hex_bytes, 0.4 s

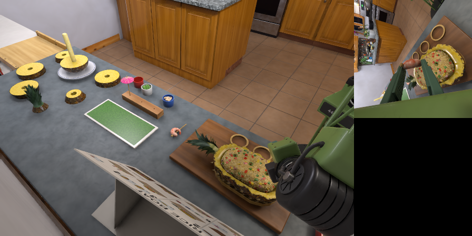R 252 458 354, 17 58 79, 38 70 -60, 37. Base. Camera 650, 0 69 73, 100 1 0

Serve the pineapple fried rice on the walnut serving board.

7A886C7F592C70B53CA8E800800800
